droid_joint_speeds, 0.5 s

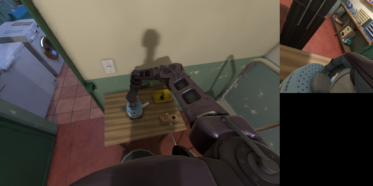R joints 75 13 -122 51 -41 70 56, 463 -53 174, 0 0 -100, -81 59 0, 32, tips 12 16 104, 20 61 105, 5 60 105, -9 35 47, -18 35 43. Torso joints 927. Base. Head -13 56. Camera 122 -18 796, 55 -12 -82, -22 -98 0

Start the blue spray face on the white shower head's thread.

[-0.05, -0.02, 0.00, -0.07, 0.00, 0.00, -0.04, 0.79, 0.000, 0.000, 0.000, 0.000, 0.000, 0.000, 0.000, 0.000, 0.000, 0.000, 0.000, 0.000, 0.000, 0.000, 0.000, 0.000, 0.000, 0.000, 0.000, 0.00, 0.00]
